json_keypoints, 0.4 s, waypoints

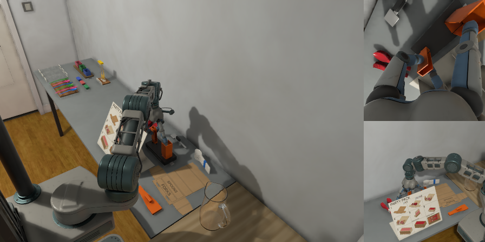R 575 293 114, 0 0 -100, -100 1 0, 12, tips 0 -15 157, 109 0 150, 0 17 157, -98 0 156. Base. Camera -14 -651 1012, 51 62 -60, 79 -62 4
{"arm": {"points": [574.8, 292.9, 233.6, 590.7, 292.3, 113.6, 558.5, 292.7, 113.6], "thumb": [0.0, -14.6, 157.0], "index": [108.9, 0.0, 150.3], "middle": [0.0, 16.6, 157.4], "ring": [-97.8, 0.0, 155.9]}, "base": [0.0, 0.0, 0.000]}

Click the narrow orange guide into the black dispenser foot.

{"arm": {"points": [574.7, 292.6, 231.7, 584.2, 292.5, 111.7, 564.2, 293.0, 111.8], "thumb": [0.0, -4.7, 151.8], "index": [109.2, 0.0, 150.1], "middle": [0.0, -1.2, 148.4], "ring": [-97.4, 0.0, 156.0]}}
